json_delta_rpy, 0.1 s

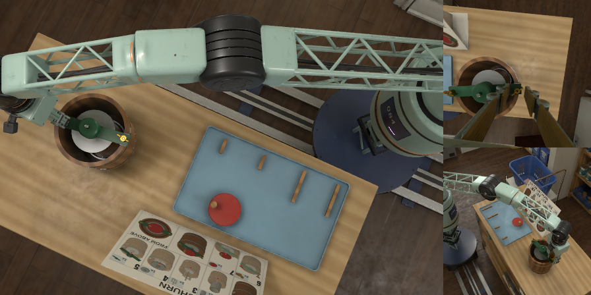R 1048 -340 237, 0 0 -100, 65 -76 0, 44. Base. Camera 738 70 1506, -6 -13 -99, -93 37 1

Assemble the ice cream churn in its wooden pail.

{"arm": {"rotation": {"roll": 0.0, "pitch": 0.0, "yaw": 8.8}}}
